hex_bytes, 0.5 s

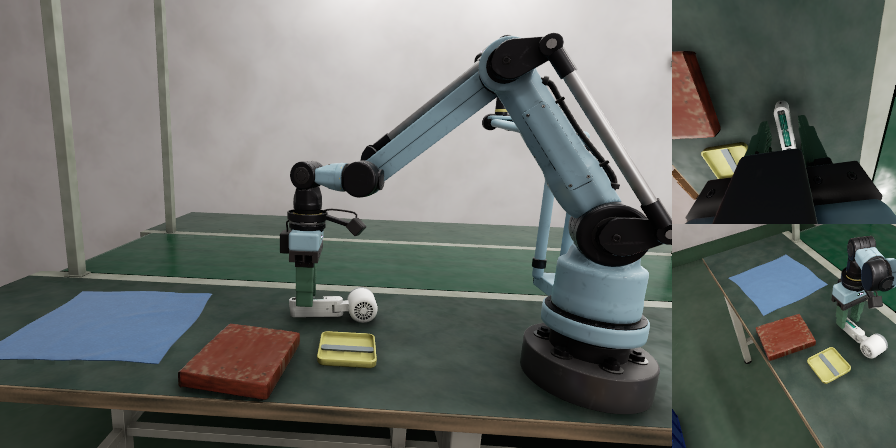R -45 263 668, 0 100 0, 5 0 100, 40. Camera 306, 1 19 98, 100 -3 0

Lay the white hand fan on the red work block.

8027FF8A7800800800FFF
